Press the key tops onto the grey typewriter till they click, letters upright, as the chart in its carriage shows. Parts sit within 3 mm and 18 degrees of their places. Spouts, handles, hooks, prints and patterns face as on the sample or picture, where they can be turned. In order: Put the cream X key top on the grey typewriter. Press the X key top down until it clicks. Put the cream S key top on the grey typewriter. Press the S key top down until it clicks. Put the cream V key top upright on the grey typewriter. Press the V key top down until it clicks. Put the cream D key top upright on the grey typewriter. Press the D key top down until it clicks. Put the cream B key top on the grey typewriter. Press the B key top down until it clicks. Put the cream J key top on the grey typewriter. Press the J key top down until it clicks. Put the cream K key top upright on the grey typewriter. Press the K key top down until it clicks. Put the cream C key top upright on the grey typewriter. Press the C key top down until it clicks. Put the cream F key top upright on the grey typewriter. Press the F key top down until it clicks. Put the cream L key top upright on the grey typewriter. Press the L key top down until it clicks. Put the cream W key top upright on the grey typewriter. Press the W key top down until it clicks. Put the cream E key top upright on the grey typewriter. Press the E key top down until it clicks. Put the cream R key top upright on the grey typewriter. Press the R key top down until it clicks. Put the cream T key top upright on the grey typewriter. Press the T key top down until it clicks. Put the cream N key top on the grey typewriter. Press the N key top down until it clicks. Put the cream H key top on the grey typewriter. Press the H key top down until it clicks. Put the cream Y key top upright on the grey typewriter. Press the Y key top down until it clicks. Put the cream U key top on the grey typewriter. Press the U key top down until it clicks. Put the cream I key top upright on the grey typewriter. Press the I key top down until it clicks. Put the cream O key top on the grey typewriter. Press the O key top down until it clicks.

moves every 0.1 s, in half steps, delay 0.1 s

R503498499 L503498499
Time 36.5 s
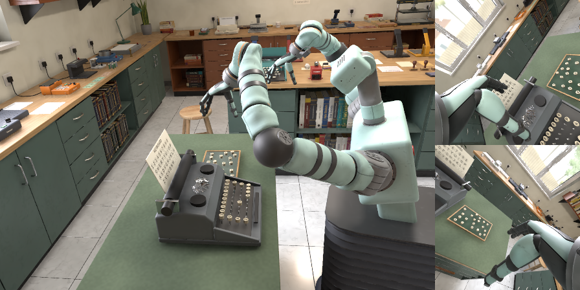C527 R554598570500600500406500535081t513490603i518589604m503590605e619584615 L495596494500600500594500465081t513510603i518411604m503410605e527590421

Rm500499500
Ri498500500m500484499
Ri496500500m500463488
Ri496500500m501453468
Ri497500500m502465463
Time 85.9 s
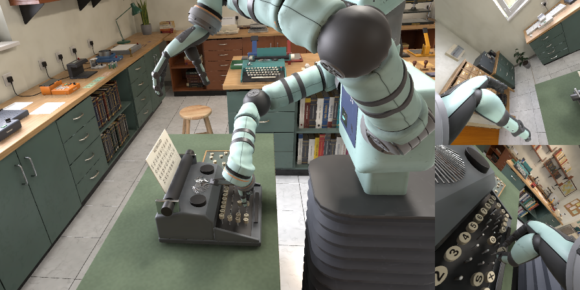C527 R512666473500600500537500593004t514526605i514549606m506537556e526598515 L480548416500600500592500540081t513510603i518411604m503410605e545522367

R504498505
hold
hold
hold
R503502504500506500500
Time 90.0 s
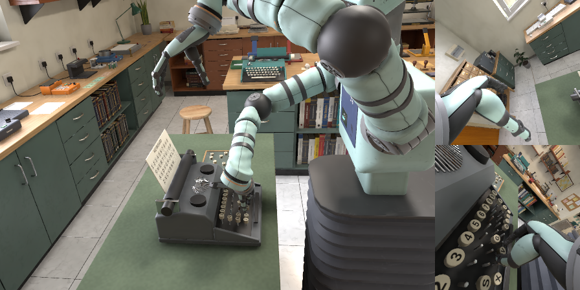C527 R513669474500600500542500591012t513522605i513556605m505537560e527600515 L480548416500600500592500540081t513510603i518411604m503410605e545522367

R512472511494500503500m500500502
R519484519491500504500i500499500
R519494519492500503500
R510498512495500502500
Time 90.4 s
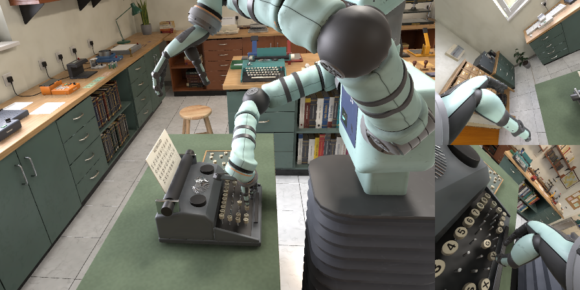C527 R516666477497600494542506590012t513522605i513556605m505537562e526598523 L480548416500600500592500540081t513510603i518411604m503410605e545522367

R504498505
hold
hold
hold
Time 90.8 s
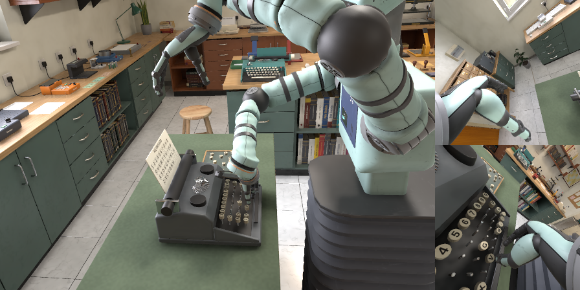C527 R516666477497600494542507590012t513522605i513556605m505537562e526599524 L480548416500600500592500540081t513510603i518411604m503410605e545522367

hold
R495504504
R493512505
R495516504
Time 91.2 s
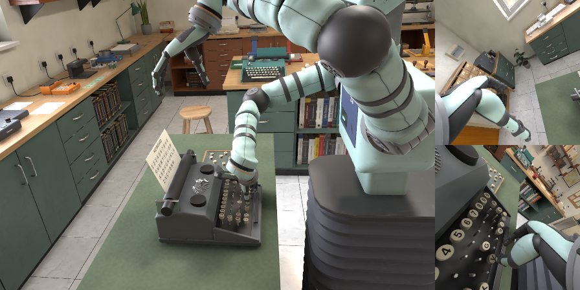C527 R515667478497600494542507590012t513522605i513556605m505537562e526600524 L480548416500600500592500540081t513510603i518411604m503410605e545522367

R499516502
R502518501
R503522504
hold
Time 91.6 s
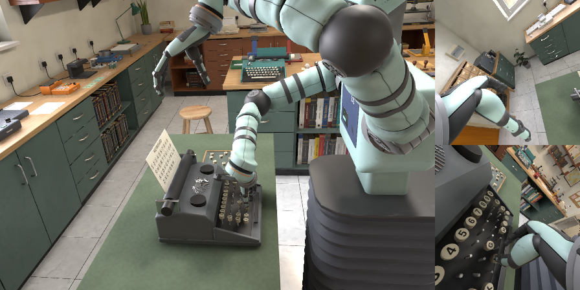C527 R514669477496600492542508590012t513522605i513556605m505537562e527602524 L481548415500600500592500540081t513510603i518411604m503410605e545522367

Rt500501500
hold
R503520504
Rt502503500
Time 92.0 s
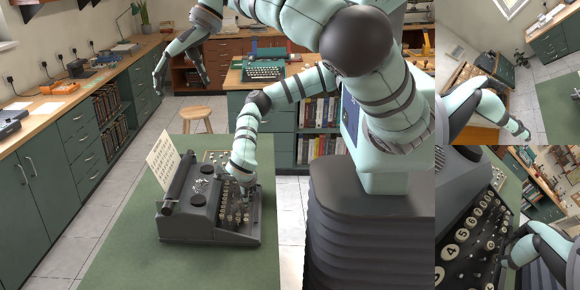C527 R514669477496600492542509590013t511521604i513556605m505537562e527602524 L480548416500600500592500540081t513510603i518411604m503410605e545522367

R504508505
R504488505t502504500
R501470528504506497500t502505500
R501456562504514497500t501502500
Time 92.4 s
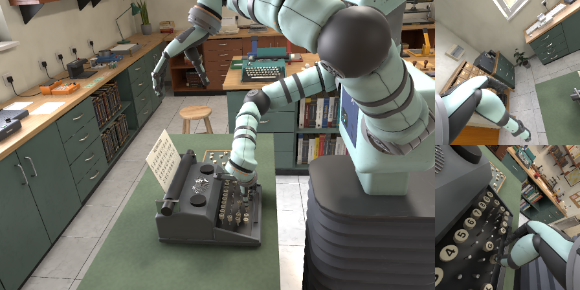C527 R514666480497600493544508590010t513523604i513556605m505537562e526599527 L479548415500600500592500540081t513510603i518411604m503410605e545522367

R504462590504522497500t499500500
R507478612502526496500t499499500e516482599
R504490622502528496500t499499500
R501494623502530496500
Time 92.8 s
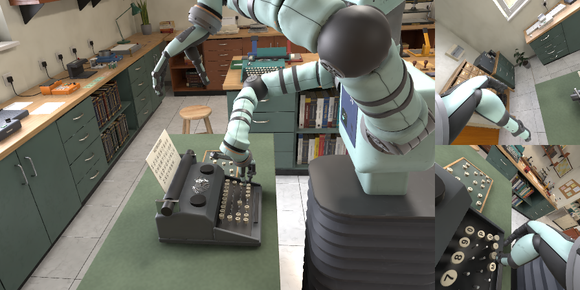C527 R514661499497600494557506582010t513523604i513556605m505537562e527594542 L480548416500600500592500540081t513510603i518411604m503410605e545522367

R499498622502530496500
R498500621504528497500
R494506619504528497500
R489514619504530497500
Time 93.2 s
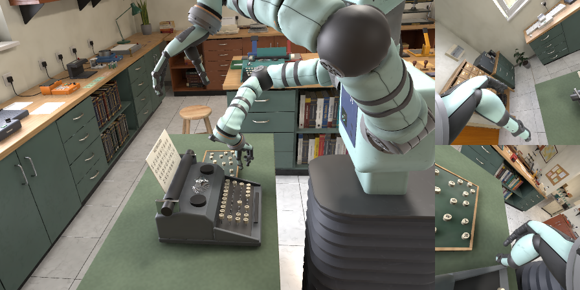C527 R513662529498600496576504565011t513523604i513556605m505537562e539591566 L480548416500600500592500540081t513510603i518411604m503410605e545522366

R486520617504528497500
R484522616503528499500
R484522616503528499500
R485520614503528499500
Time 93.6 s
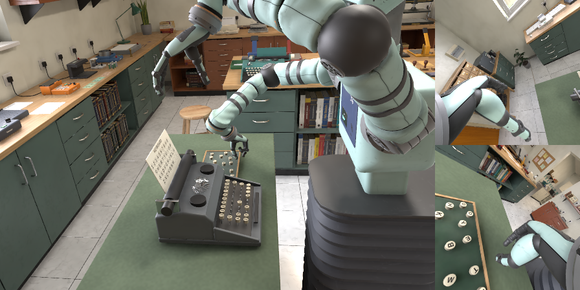C527 R510667556500600498589501546011t513523604i513556605m505537562e547593575 L480548416500600500592500540081t513510603i518411604m503410605e545522367

R486520603504526500500
R487518588504522502500
R492518563502514501500
R497518537502508501500
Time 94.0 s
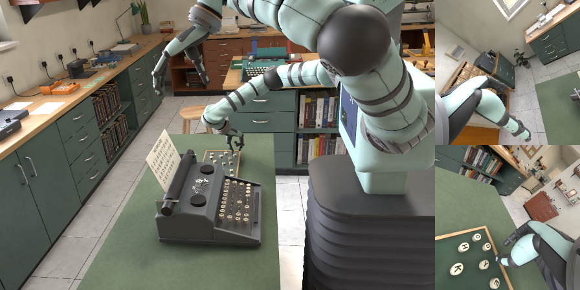C527 R507672576501600499595500531011t513523604i513556605m505537562e549597576 L480548416500600500592500540081t513510603i518411604m503410605e545522367

R497512514
R498504504
R501500498502500501500
hold
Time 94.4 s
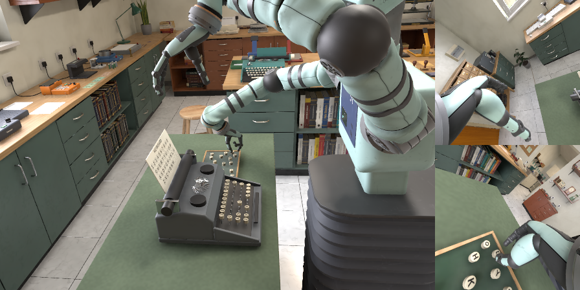C527 R506674578500600500596500529011t513523604i513556605m505537562e549598575 L480548416500600500592500540081t513510603i518411604m503410605e545522367

hold
hold
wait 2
R500496496
hold
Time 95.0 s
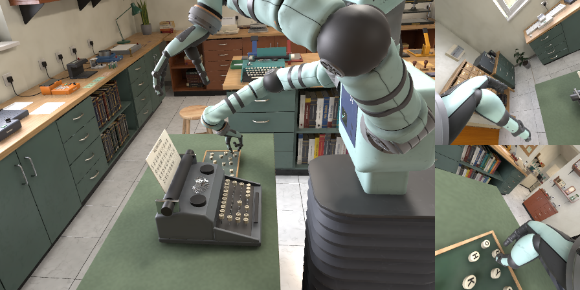C527 R506674578500600500596500529011t513523604i513556605m505537562e549598575 L480548416500600500592500540081t513510603i518411604m503410605e545522367

hold
hold
R501506498
R501516498
R503516499
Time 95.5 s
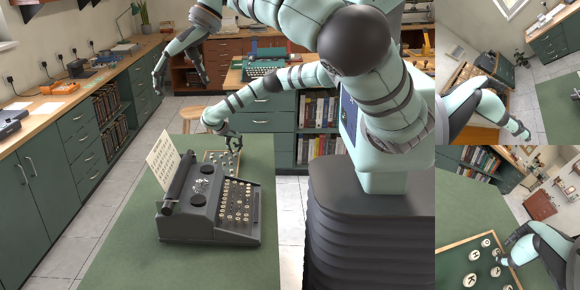C527 R506675577500600500596500529011t513523604i513556605m505537562e548600574 L480548416500600500592500540081t513510603i518411604m503410605e545522367

R501512498
R495504497
R490498497
R493500496
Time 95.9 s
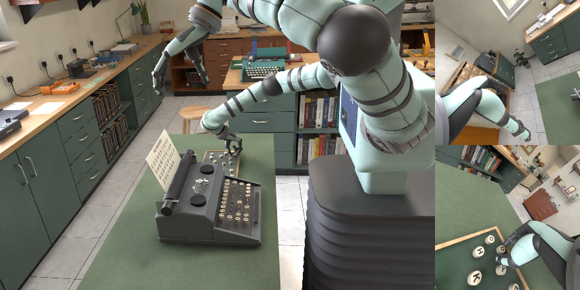C527 R505678577500600500596500529011t513523604i513556605m505537562e547602572 L480548416500600500592500540081t513510603i518411604m503410605e545522367

R497502496
hold
R503498499
hold
